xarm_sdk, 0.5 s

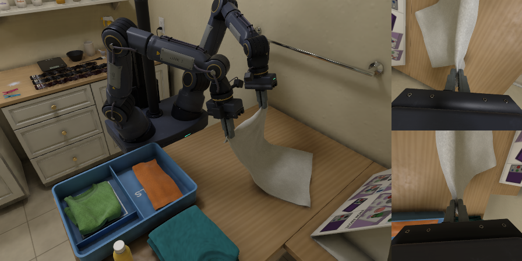R 509 2 218, 28 7 -96, 93 23 29, 6. L 454 231 217, 28 7 -96, -93 -23 -29, 6. Base. Camera 966 -480 733, -64 48 -61, 60 80 0
right.set_servo_cartesian([509.5, 2.4, 217.8, 163.3, -0.1, 104.0])
right.set_gripper_position(45)
left.set_servo_cartesian([454.4, 230.6, 217.4, -163.1, 0.0, -76.4])
left.set_gripper_position(44)
base.move(0.0, 0.0, 0.0)

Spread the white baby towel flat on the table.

right.set_servo_cartesian([537.4, -8.6, 282.0, 154.4, -0.1, 100.7])
right.set_gripper_position(57)
left.set_servo_cartesian([495.8, 222.4, 280.6, -154.0, 0.2, -79.8])
left.set_gripper_position(55)
